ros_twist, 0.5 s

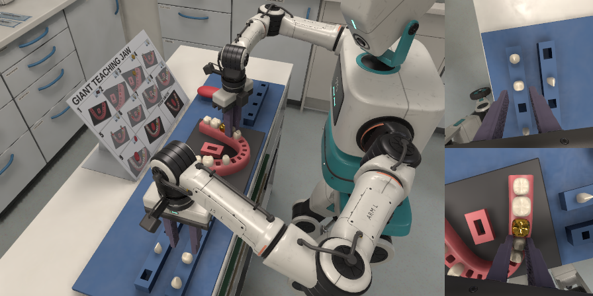R 419 -18 72, 0 -1 -100, -51 -86 1, 23. L 449 419 118, 0 0 -100, 99 -13 0, 38. Base. Camera 298 786 799, 13 -70 -70, -98 -19 0

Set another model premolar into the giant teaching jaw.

right_twist: {linear: {x: 0.000, y: 0.000, z: 0.001}, angular: {x: 0.01, y: 0.00, z: 0.00}}
right_gripper: {position: 0.034}
left_twist: {linear: {x: -0.001, y: 0.000, z: -0.042}, angular: {x: 0.00, y: 0.00, z: 0.00}}
left_gripper: {position: 0.038}
cmd_vel: {linear: {x: 0.000, y: 0.000}, angular: {z: 0.000}}
